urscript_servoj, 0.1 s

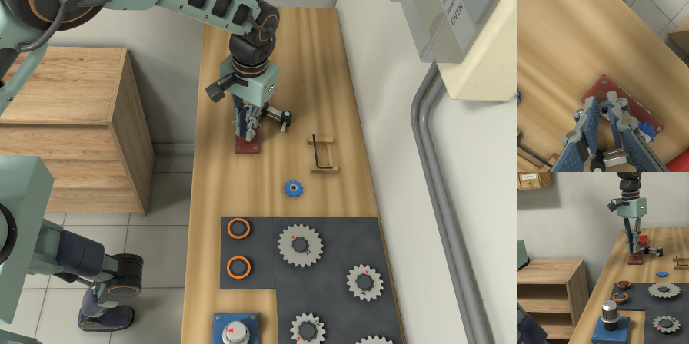R joints -19 40 22 94 -19 49 -8, 465 303 68, 0 0 -100, -84 55 0, 13. Torso joints 344. Base. Camera 440 -264 769, 6 55 -84, 100 -2 6
servoj([-0.3323, 0.7014, 0.3842, 1.6484, -0.3242, 0.8560, -0.1447])
rq_move(230)
set_torso([0.344])
set_base([0.000, 0.000, 0.0000])

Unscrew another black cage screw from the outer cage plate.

servoj([-0.4135, 0.6840, 0.2786, 1.6504, -0.2334, 0.8397, 0.2262])
rq_move(254)
